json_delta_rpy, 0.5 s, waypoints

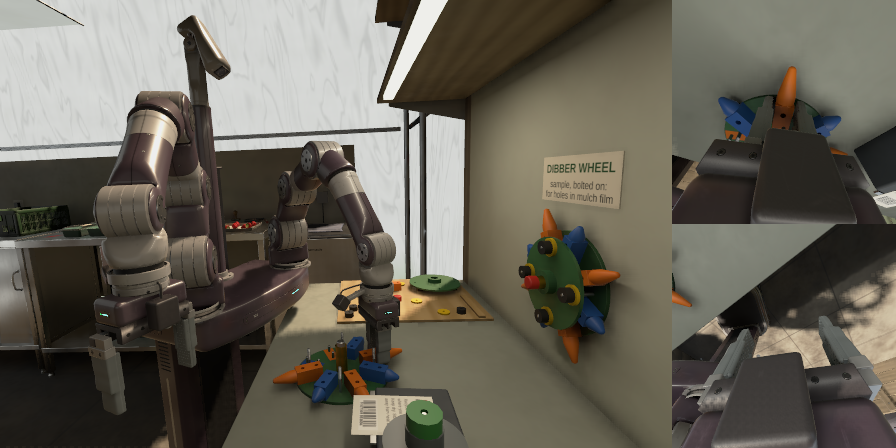R 230 -402 147, 1 0 -100, 0 -100 0, 94. L 422 -38 27, 0 0 -100, 70 -71 0, 32. Base. Camera 634 -662 403, -43 89 -15, 90 43 -4

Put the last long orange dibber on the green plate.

{"right": {"position": {"x": 0.1, "y": 0.1, "z": 0.0}}, "left": {"position": {"x": -2.2, "y": 10.1, "z": 54.3}, "rotation": {"roll": 0.0, "pitch": -0.1, "yaw": 0.0}}, "base": {"forward": 0.0, "left": -0.1, "turn_left": 0.0}}
